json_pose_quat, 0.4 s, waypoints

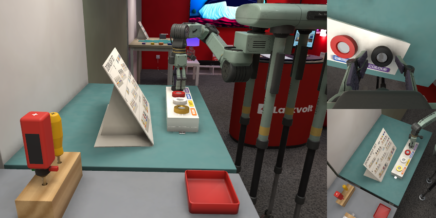R 500 -9 88, 0 0 -100, 27 -96 0, 72. Base. Camera 585 1253 413, -1 -94 -34, -100 1 3
{"arm": {"position": [0.500, -0.009, 0.088], "rotation": [0.001, 0.990, 0.138, -0.001], "gripper": 0.072}, "base": [0.000, 0.000, 0.000]}

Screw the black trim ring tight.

{"arm": {"position": [0.494, 0.014, 0.145], "rotation": [0.002, 0.998, 0.066, -0.002], "gripper": 0.084}, "base": [0.001, 0.000, 0.000]}
